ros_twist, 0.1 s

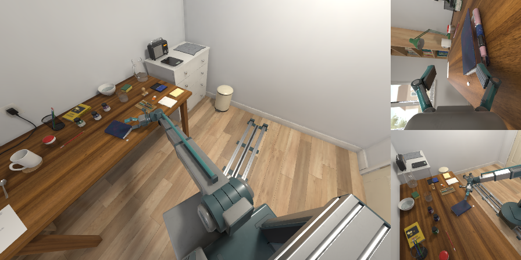R 799 252 67, 21 96 -16, 17 -20 -97, 86. Base. Camera 22 133 771, 55 -30 -77, -48 -88 0

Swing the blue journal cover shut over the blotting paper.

twist: {linear: {x: -0.038, y: -0.036, z: 0.009}, angular: {x: 0.00, y: 0.00, z: 0.00}}
gripper: {position: 0.090}
cmd_vel: {linear: {x: 0.000, y: 0.000}, angular: {z: 0.00}}
